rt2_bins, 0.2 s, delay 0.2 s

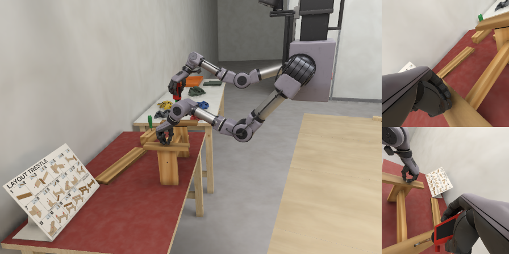R 730 -45 439, 16 -1 -99, 53 84 8, 31, tips -7 19 121, 22 61 123, 5 70 124, -13 77 122, -32 65 110. L 652 269 254, 1 0 -100, -100 5 -1, 4, tips 15 -38 124, 21 -57 125, 5 -57 125, -11 -40 66, -27 -38 59. Base. Camera -29 1371 801, 41 -85 -34, -91 -42 -6

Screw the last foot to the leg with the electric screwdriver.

0 128 128 124 128 128 128 212 128 128 128 128 128 128 128 128 128 128 128 128 128 128 128 128 128 128 128 128 128 237 128 129 128 128 128 128 128 128 128 128 128 128 128 128 128 128 128 128
